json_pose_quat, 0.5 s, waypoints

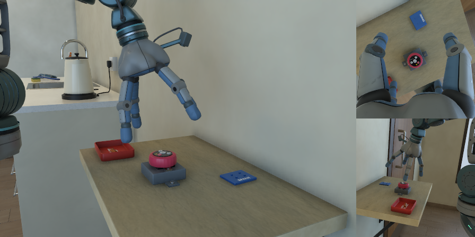R 465 -166 129, 23 -23 -95, -97 -15 -20, 160, tips 0 -93 157, 93 0 157, 0 94 158, -94 0 157. Base. Camera 127 -651 250, 60 77 -21, 79 -62 0
{"arm": {"position": [0.465, -0.166, 0.129], "rotation": [0.008, 0.739, -0.653, 0.164], "gripper": 0.160, "thumb": [0.000, -0.093, 0.157], "index": [0.093, 0.000, 0.157], "middle": [0.000, 0.094, 0.158], "ring": [-0.094, 0.000, 0.157]}, "base": [0.000, 0.000, 0.000]}

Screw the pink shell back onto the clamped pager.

{"arm": {"position": [0.459, -0.161, 0.186], "rotation": [0.021, 0.720, -0.608, 0.335], "index": [0.094, 0.000, 0.157], "ring": [-0.094, 0.000, 0.158]}}
